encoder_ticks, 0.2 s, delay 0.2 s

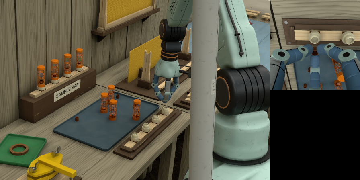R joints 22 26 116 6 30 -108, 389 -168 84, 0 0 -100, 16 99 0, 8, tips 0 -12 146, 11 6 147, -10 6 147. Torso joints 277. Base. Camera -594 898 776, 66 -62 -42, -66 -75 7
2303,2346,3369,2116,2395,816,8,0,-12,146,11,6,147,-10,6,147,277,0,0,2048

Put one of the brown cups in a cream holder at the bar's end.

2310,2361,3383,2123,2367,801,0,0,-8,144,4,2,144,-4,2,144,277,0,0,2048
